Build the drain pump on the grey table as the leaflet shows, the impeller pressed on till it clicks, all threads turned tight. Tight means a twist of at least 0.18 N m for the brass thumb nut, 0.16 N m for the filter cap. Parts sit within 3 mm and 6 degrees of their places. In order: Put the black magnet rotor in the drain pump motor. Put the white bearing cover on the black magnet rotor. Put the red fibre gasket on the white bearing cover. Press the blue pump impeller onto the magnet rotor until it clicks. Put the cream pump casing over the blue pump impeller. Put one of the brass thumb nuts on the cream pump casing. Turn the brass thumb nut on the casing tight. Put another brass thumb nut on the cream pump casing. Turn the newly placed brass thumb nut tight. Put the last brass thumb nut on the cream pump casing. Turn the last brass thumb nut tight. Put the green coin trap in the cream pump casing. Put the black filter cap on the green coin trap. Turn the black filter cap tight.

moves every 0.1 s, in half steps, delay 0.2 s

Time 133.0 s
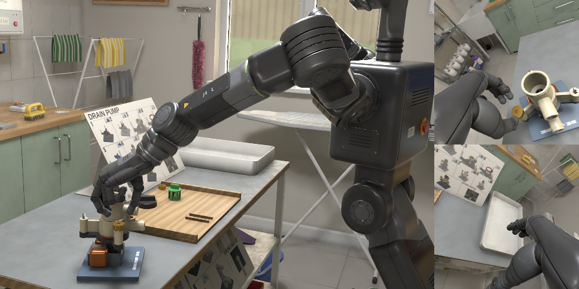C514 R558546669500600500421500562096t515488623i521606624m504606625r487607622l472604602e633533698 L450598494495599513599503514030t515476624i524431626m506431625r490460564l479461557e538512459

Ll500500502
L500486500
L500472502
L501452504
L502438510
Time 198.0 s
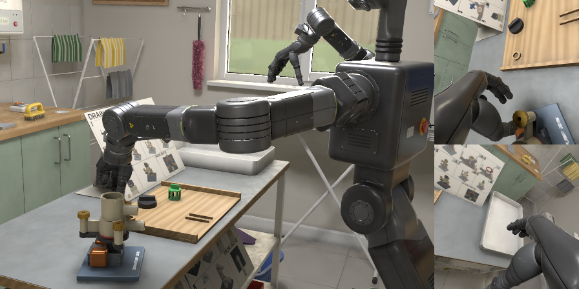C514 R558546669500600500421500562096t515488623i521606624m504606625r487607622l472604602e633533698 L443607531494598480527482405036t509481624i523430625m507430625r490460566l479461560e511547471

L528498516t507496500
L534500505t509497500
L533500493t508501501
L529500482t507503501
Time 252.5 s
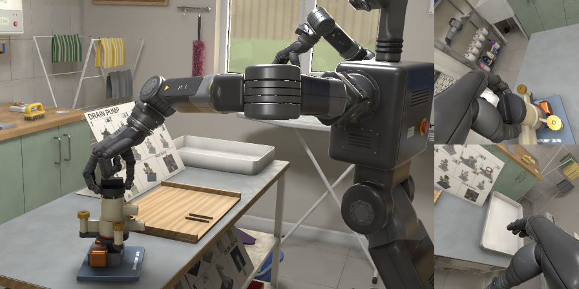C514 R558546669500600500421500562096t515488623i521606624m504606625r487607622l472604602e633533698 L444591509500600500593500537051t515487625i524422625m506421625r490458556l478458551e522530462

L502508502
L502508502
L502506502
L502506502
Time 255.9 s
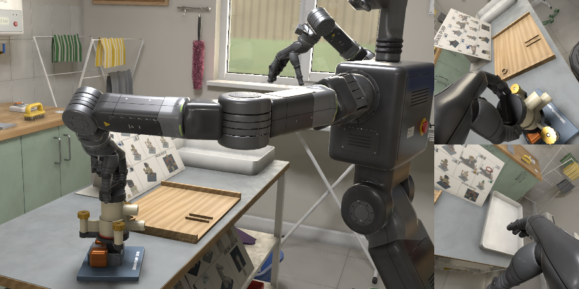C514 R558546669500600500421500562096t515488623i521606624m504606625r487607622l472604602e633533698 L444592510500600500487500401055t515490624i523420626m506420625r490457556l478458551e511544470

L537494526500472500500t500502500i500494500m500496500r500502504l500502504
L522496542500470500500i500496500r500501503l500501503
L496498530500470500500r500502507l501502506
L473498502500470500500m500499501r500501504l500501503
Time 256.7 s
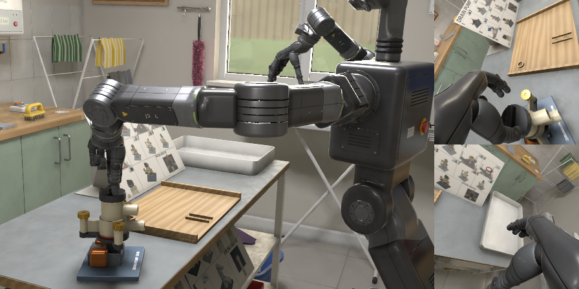C514 R558546669500600500421500562096t515488623i521606624m504606625r487607622l472604602e633533698 L442590514500600500524500403063t517493624i523415626m506415626r490460563l478461557e517539465

L464498523500470502500r500500502l501500502
L473500530500470500500t497497501r500500502
L487500534500470500500t497496501
L501498535500472502500t498494501
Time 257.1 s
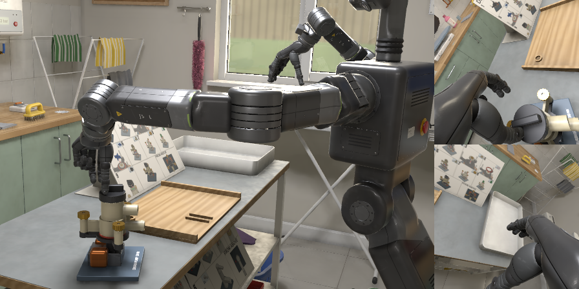C514 R558546669500600500421500562096t515488623i521606624m504606625r487607622l472604602e633533698 L434591518501600500547500411066t514496624i523415626m506415626r490460566l479461559e515541467

L514498528500472502500t500493500
L525500520500472500500t503493500
L531500507500470500500
L533500493500470500500t506497500
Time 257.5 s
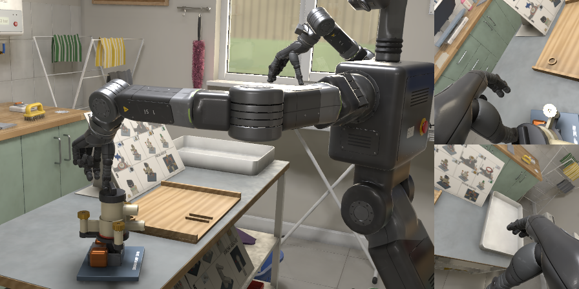C514 R558546669500600500421500562096t515488623i521606624m504606625r487607622l472604602e633533698 L436591522500600500561500421060t510490624i523415626m506415626r490460566l479461560e517539465

L530500476500470500500t506500500
L521500465500470500500t505503500
L510500457500470500500t503506500
L499500453500470500500t501507500
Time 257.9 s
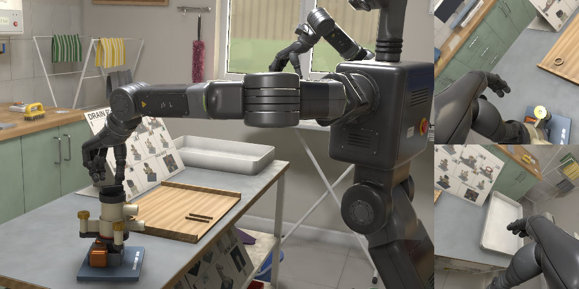C514 R558546669500600500421500562096t515488623i521606624m504606625r487607622l472604602e633533698 L441591519500600500576500435055t517485624i523415626m506415626r490460566l479461560e524532461

L486500457500470500500t498507500
L473500462498470500500t497506500
L466500473498472500500t495506500
L460500484500472500500t494503500
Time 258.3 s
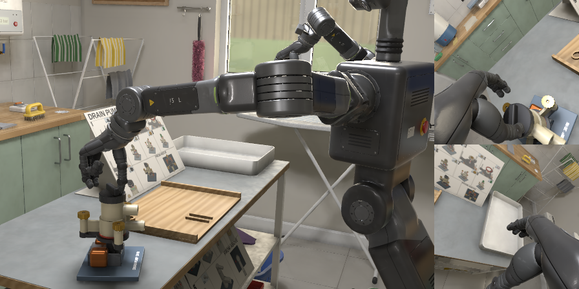C514 R558546669500600500421500562096t515488623i521606624m504606625r487607622l472604602e633533698 L439591510500600500588500453062t520492624i523415626m506415626r490460566l479461560e526529460

L462498500500470500500t494500500
L466498511500470500500t495497500
L476498523500472502500t497495500
L488498528500472502500t499494500
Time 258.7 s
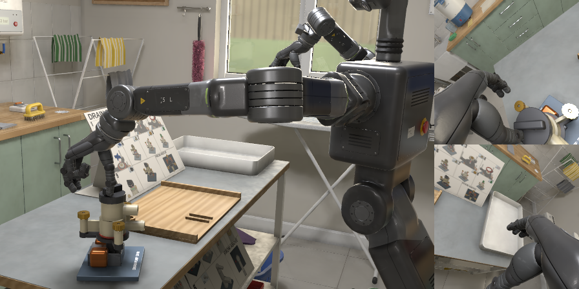C514 R558546669500600500421500562096t515488623i521606624m504606625r487607622l472604602e633533698 L431591508501600500596499472068t513498624i523415626m506415626r490460566l479461560e521533463

L503498531498472500500t502493500
L514498528498470500500t504493501
L515498520500470500500t506495501
L509500509500470500500t507499501
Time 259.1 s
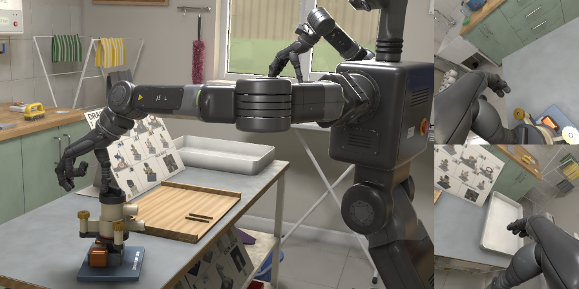C514 R558546669500600500421500562096t515488623i521606624m504606625r487607622l472604602e633533698 L430591513500600500600500492060t509490624i523415626m506415626r490460566l479461560e518536465

L493500503500470500500t506502500
L481498507500470500500t505503500
L504498513500472500500t502503500
L548498517500472500500t499502500
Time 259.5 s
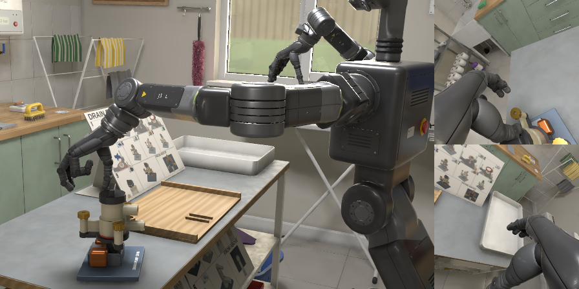C514 R558546669500600500421500562096t515488623i521606624m504606625r487607622l472604602e633533698 L429591514500600500599500513059t517489625i523415626m506415626r490460566l479461560e515540467

L580498496498470502500t498502500
L582496464498470500500e545450466
L559506456500478500500e538458475
L526518474t499499500m500501500e520482487
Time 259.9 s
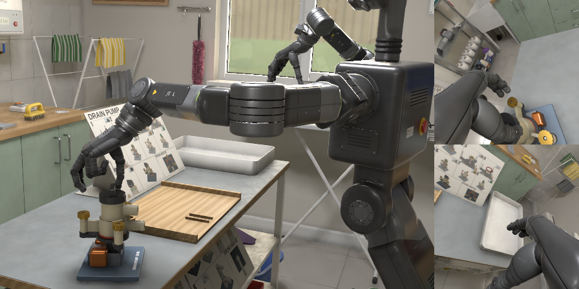C514 R558546669500600500421500562096t515488623i521606624m504606625r487607622l472604602e633533698 L440591513499600500594501533062t516491625i523415626m506415626r490460566l479461560e519535464

L505524493t499495500i500504500m500505500
L498514502
L499508504498502498500t500496500i500504500m500505500
Lt500501500i500504500m500506500
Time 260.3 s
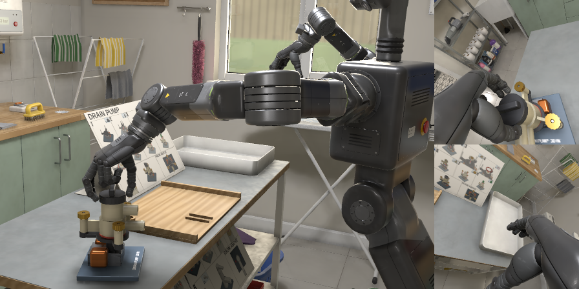C514 R558546669500600500421500562096t515488623i521606624m504606625r487607622l472604602e633533698 L444595509500600500593500537056t515489625i523418626m506419626r490460566l479461560e522533462

Li500505500m500506500
Li500505500m500501500
Lt501492499i500503499m500504498
Lt502479498i499508499m500509497r500500497l500500498
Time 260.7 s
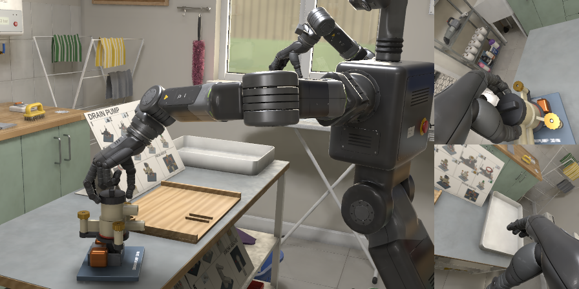C514 R558546669500600500421500562096t515488623i521606624m504606625r487607622l472604602e633533698 L443596509500600500593500537054t514491625i524421626m506422626r490460566l479461560e521533463

Lt502468494i499513498m500515496
L502496502500514500500t503468493i499515497r500500497l501500497
L502498502500554500500t503467493i499517497m500518495r500500497
L502498502500588500500r500500497l501500498
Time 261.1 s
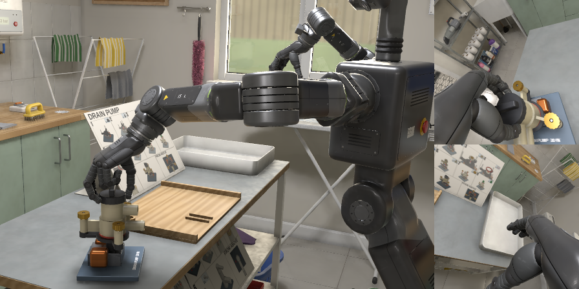C514 R558546669500600500421500562096t515488623i521606624m504606625r487607622l472604602e633533698 L444596509500600500594500534050t515487624i524422625m506423625r490460563l479461557e522533462

L502498502502592500500r500500497l500500498e534442491
L502498502502576500500r500500497l500500498e516450502
L503498505500566500500
L501496504500560500500r500499497l500499498
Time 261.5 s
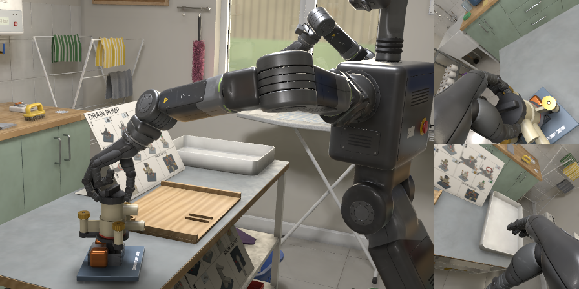C514 R558546669500600500421500562096t515488623i521606624m504606625r487607622l472604602e633533698 L444596510501600500597499477050t515487624i525422625m506423625r490460560l479461555e528523460

L501496504502554500500
L504496503502548500500
L504496503500546500500t503467492r499499499l500499498
L504498503500546500500
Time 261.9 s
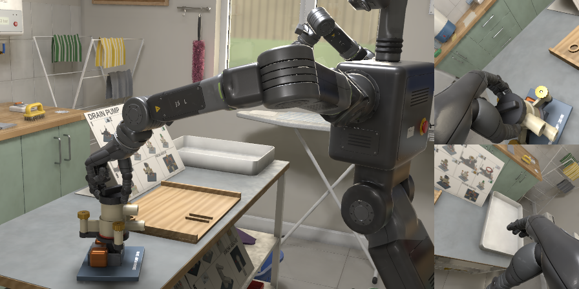C514 R558546669500600500421500562096t515488623i521606624m504606625r487607622l472604602e633533698 L443596510500600500582500443050t515487625i525422625m506423625r491459557l479460553e528525460

L504498503500546500500
L504496503500546500500r500499499
L505496505500546500500
L505496505500546500500t500468493i498517497r500499499l500499500
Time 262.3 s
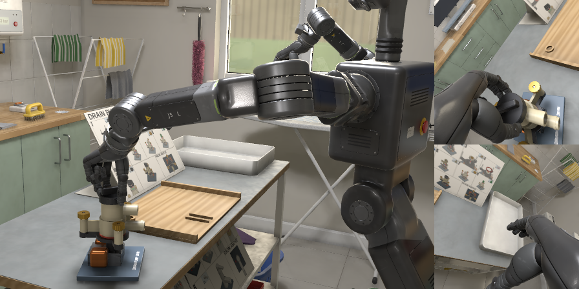C514 R558546669500600500421500562096t515488623i521606624m504606625r487607622l472604602e633533698 L443596510500600500560500420050t517487624i524422625m506423625r490458556l478459551e526530460

L506496503500546500500
L506496503500542500500t498468492
L506496503500532500500
L504496503500486500500t496467492m501516495
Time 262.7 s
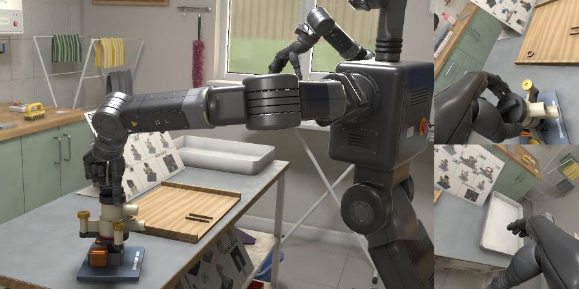C514 R558546669500600500421500562096t515488623i521606624m504606625r487607622l472604602e633533698 L443596510500600500534500406049t519487625i523422625m505424625r490457556l478458551e521535462

Lt493467492
hold
hold
hold
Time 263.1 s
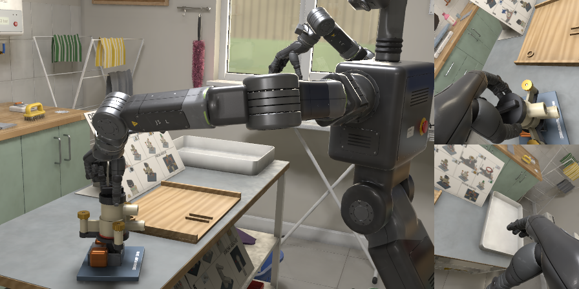C514 R558546669500600500421500562096t515488623i521606624m504606625r487607622l472604602e633533698 L444596510500600500541500409050t516487624i524422625m506423625r490457556l478458551e522534462

L502496500500498500500t498483498i499508499m500509498
L502496500500496500500t499500500i499500500m500500501
L502496500500496500500t500501500i500499500m500499500
L502494500t500501500i500498500m500498500
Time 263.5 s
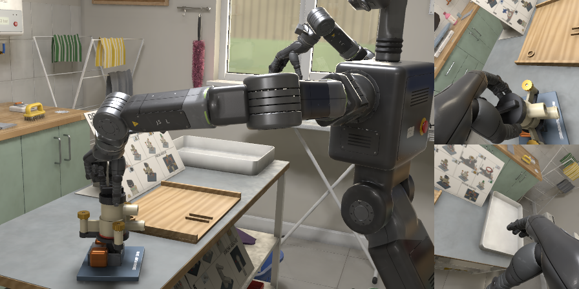C514 R558546669500600500421500562096t515488623i521606624m504606625r487607622l472604602e633533698 L444596510500600501543501410052t515489624i524421626m506422626r490457556l478458551e523534462

L502484500t500501500i500498500m500498499
L502470500t500502500i500498500m500498500
L502450498t500506500i500493500m500492500r500500503l501502502
L503438496498498500500t500507500i500491500m500490500r500501504l500501503
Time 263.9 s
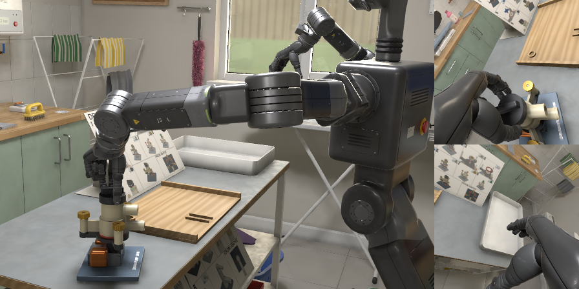C514 R558546669500600500421500562096t515488623i521606624m504606625r487607622l472604602e633533698 L444592510500600501543501410057t516491625i524419626m506419626r490457556l478458551e523533461

L505436491500486500500t500504500i500493500r500502507l501502506
L506442485500474500500l500501504
L509452479500464500500m501500500r500499503
L510462477500460500500r500500502l500500502
